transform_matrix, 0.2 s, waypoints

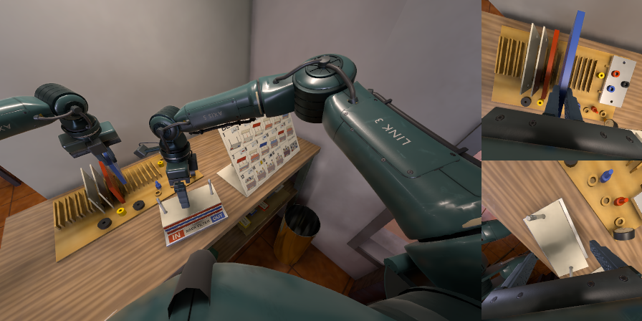R 438 79 122, -6 6 -100, 100 4 -6, 104. L 570 309 165, 23 13 -96, 51 -86 0, 11. Base. Camera 111 -18 503, 73 -16 -67, -21 -98 0
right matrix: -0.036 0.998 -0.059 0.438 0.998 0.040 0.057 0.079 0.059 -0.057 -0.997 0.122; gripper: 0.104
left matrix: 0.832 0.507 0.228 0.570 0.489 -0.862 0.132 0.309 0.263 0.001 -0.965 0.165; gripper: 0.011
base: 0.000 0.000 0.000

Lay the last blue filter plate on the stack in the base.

right matrix: 0.124 0.987 -0.102 0.446 0.989 -0.114 0.099 0.081 0.087 -0.113 -0.990 0.138
left matrix: 0.838 0.486 0.250 0.563 0.486 -0.871 0.063 0.298 0.249 0.068 -0.966 0.191; gripper: 0.007
